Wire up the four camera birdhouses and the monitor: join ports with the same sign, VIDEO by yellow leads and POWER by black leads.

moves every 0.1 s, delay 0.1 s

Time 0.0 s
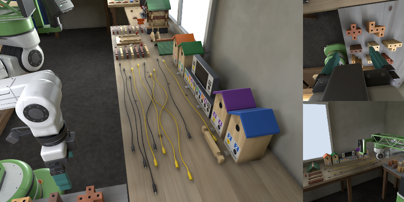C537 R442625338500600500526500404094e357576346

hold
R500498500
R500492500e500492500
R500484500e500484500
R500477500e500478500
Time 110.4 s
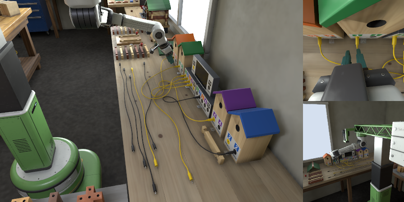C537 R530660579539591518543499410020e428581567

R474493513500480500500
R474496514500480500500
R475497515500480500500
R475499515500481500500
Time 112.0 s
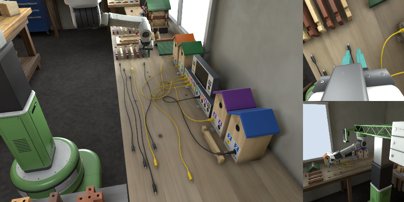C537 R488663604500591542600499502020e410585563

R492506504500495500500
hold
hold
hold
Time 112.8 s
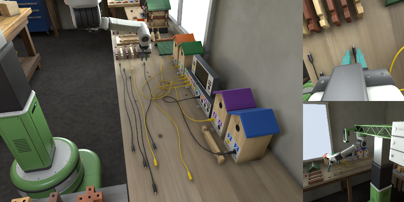C537 R485672606496591542600500509020e411590562

R501518499
R500514499
hold
R500502500
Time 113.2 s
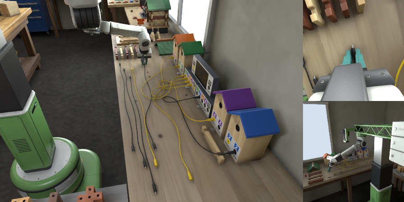C537 R485677605496591542600500509016e413593560

R500500500500501500484
Re501498501
hold
hold
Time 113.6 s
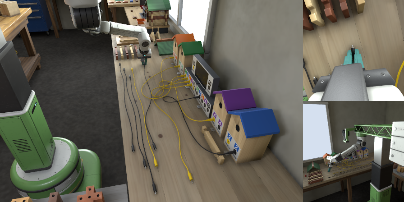C537 R485677605497591542600500508010e413593561

hold
hold
R502482497500502500500
R504464493500506500500e490479506
R507453484500510500500e488473507
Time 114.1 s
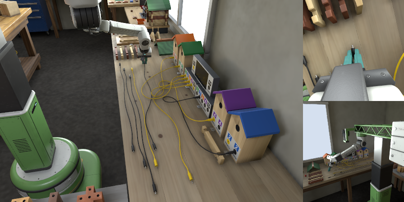C537 R486670604498591542600500504010e411589562

R511455474500512500500e489474506
R517465463500514500500e496480505
R521478454500515500500e503488504
R524490448500514500500e510498503
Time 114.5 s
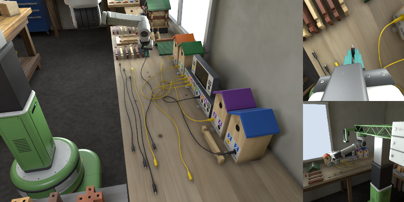C537 R492656589507591542599500485010e408580564

R524496447500514500500e515502503
R524500446500514500500e519504503
R524500446500515500500e522505503
R524500446500514500500e526506503
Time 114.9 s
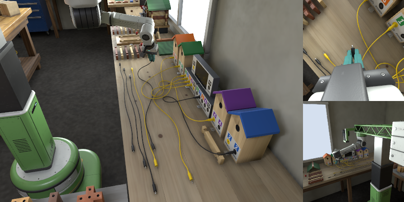C537 R503655567515590540593500464010e416582565

R524500446499514500500e529507502
R524500446499514500500e533507501
R524500446500515500500
R523500446500515500500
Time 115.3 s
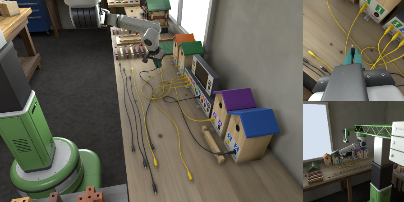C537 R513655544523591535584500446010e430585566

R523499445500514500500e542510495
R524499445500514500500e545509493
R524499445500514500500e547508491
R524500446500514499500e547509487
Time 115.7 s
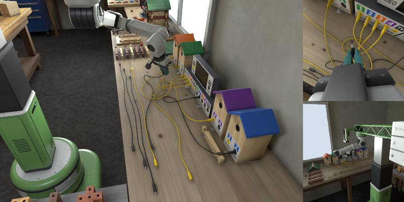C537 R523654521530591530571500430010e448589563

R523500446500515499500e547509483
R523499445500515500500e547508481
R523499445499514500500e546508478
R524500445499514500500e546507474
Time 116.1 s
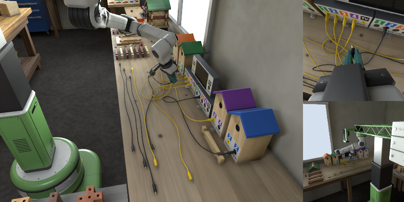C537 R533654498536591523555500416010e468592555

R524501446500515500500e544506472
R524504446500515499500e542505470
R525509449500514499500e538505469
R528520457500514500500
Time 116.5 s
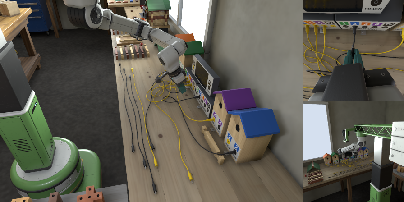C537 R543657476540590515536500407010e486595542

R530529466500514500500
R530529480499511499500
R528521491499507499500
R518511498500504500500
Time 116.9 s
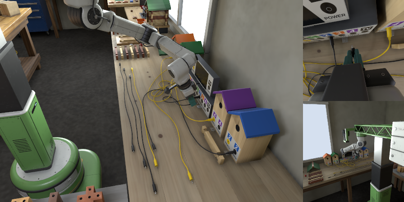C537 R555667466542590509521500402010e493599533

hold
hold
hold
hold
R507501502
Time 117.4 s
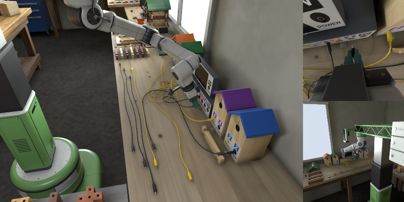C537 R557668466542590508519500402010e494599533

R513501503e505496497
R513501503
R511500502
R509500502
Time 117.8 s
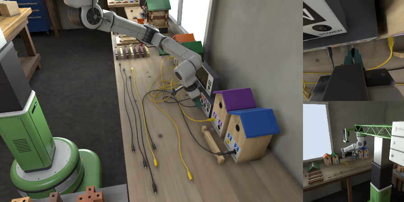C537 R562669467542591508519500402010e496598531

R510499503
R513499503
R515500504
R515500504
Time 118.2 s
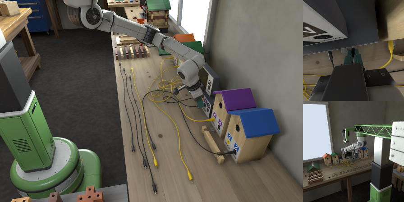C537 R564669467540591508519500402010e497597530

R510499503
R504499502
R499499501
R498499500
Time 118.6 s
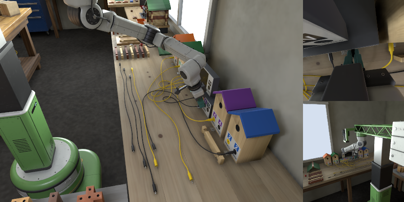C537 R564669467540591508519500402010e496598531

R498499500
hold
hold
R498499500500500500510
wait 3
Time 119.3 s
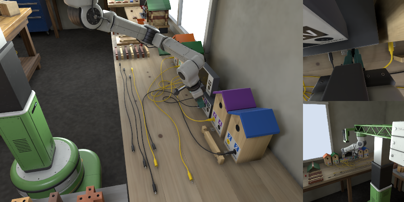C537 R564669467542590508519500402010e496598531

hold
hold
R494494499500501500500e501495503
R484484495500503500500e499490508
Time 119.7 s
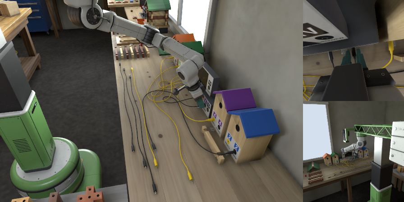C537 R564669467542590508519500402020e496597532

R476478490500508500500e497488511
R474479485500514500500
R474483481500517501500
R474486479500518501500
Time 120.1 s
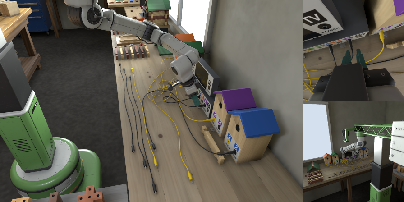C537 R554660462543590502505500400020e494593536

R474491476500519500500
R474495473500519500500e505494499
R475497472500518500500e507494497
R476498472500518500500e508496494
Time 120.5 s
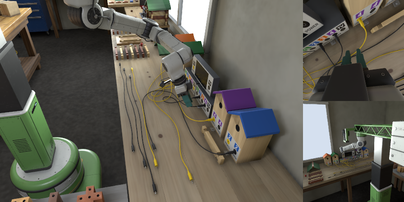C537 R543657452542590491478500403020e496590536

R475500472500518500500e507498494
R475500471500519500500e509498491
R475499471500519500500e510497490
R475500472500518501500e510498488
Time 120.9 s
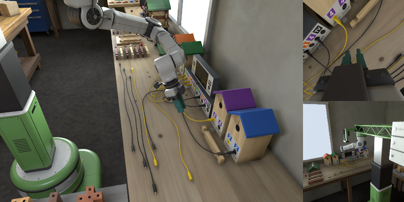C537 R533657440538590480452500412020e500589532

R475500472500518501500e511498487
R475500472500518500500e512498485
R475500472500518500500
R475500472500518500500
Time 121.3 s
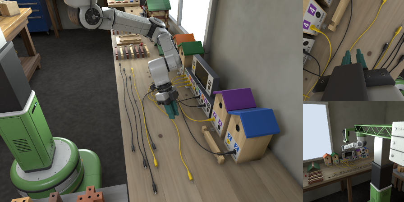C537 R522657428531591471431500428020e505589526

R474502472500519500500
R474503472499519500500
R475506473500518500500e512500478
R476510474500518500500e512500476
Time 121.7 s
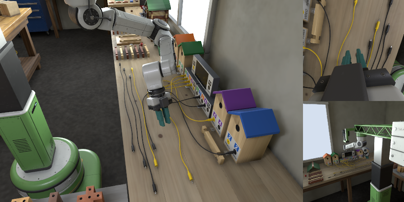C537 R512658416522590463414500449020e510589517

R477513476500517500500
R480516479500514500500
R485514485500509500500
R493507493500504500500
